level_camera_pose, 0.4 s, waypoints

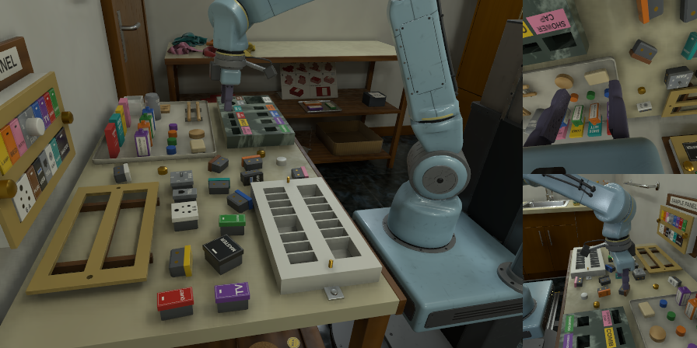R -73 257 792, -8 100 -2, 22 0 -98, 51. Camera 388, 1 48 87, 100 -2 0
R482564448492600498522500402051

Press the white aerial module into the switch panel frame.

R447566426465593488533500405051
